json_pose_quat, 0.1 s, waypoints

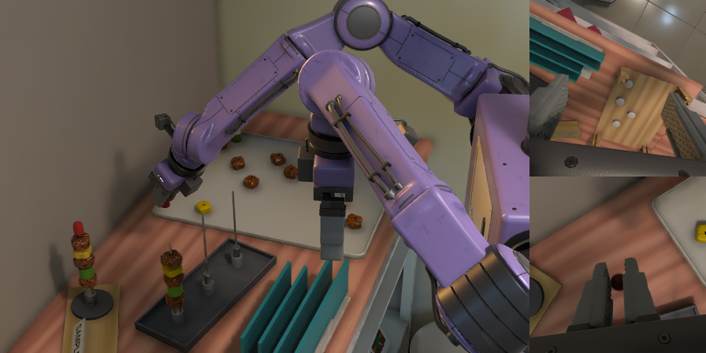R 678 -236 152, 45 -33 -83, -59 -81 0, 16. L 342 165 402, 0 0 -100, 0 100 0, 94. Base. Camera 313 1070 1089, 11 -82 -56, -99 -11 -3
{"right": {"position": [0.678, -0.236, 0.152], "rotation": [0.089, 0.910, -0.298, 0.274], "gripper": 0.016}, "left": {"position": [0.342, 0.165, 0.402], "rotation": [0.001, 0.001, -1.000, 0.000], "gripper": 0.094}, "base": [0.000, 0.000, 0.000]}

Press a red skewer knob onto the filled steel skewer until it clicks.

{"right": {"position": [0.658, -0.142, 0.199], "rotation": [0.080, 0.922, -0.262, 0.273], "gripper": 0.000}, "left": {"position": [0.342, 0.164, 0.402], "rotation": [0.000, 0.001, -1.000, 0.000]}}
